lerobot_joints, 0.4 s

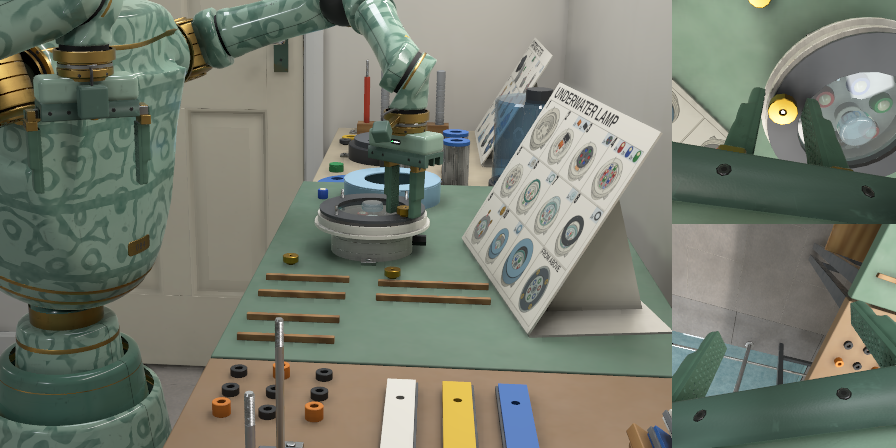R joints 125 83 -84 127 -127 144 -147, 358 -371 1038, -1 0 -100, 67 75 -1, 110. L joints 124 17 -123 80 140 -82 147, 577 109 907, -1 -1 -100, -95 31 0, 34. Torso joints 232. Base. Camera 1089 -1315 1319, -39 88 -28, 91 40 0
{"right_j1.pos": 124.9, "right_j2.pos": 83.2, "right_j3.pos": -84.2, "right_j4.pos": 127.0, "right_j5.pos": -126.8, "right_j6.pos": 143.6, "right_j7.pos": -147.4, "right_grip.pos": 100, "left_j1.pos": 124.1, "left_j2.pos": 17.3, "left_j3.pos": -123.2, "left_j4.pos": 80.4, "left_j5.pos": 140.1, "left_j6.pos": -81.6, "left_j7.pos": 147.0, "left_grip.pos": 31, "t1.pos": 232.0, "forward.pos": 0.0, "left.pos": 0.0, "turn_left.pos": 0.0}

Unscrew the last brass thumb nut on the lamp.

{"right_j1.pos": 124.9, "right_j2.pos": 83.3, "right_j3.pos": -84.2, "right_j4.pos": 127.0, "right_j5.pos": -126.8, "right_j6.pos": 143.6, "right_j7.pos": -147.5, "right_grip.pos": 100, "left_j1.pos": 116.8, "left_j2.pos": 20.8, "left_j3.pos": -111.0, "left_j4.pos": 80.5, "left_j5.pos": 133.5, "left_j6.pos": -91.7, "left_j7.pos": 101.1, "left_grip.pos": 31, "t1.pos": 232.0, "forward.pos": 0.0, "left.pos": 0.1, "turn_left.pos": 0.0}
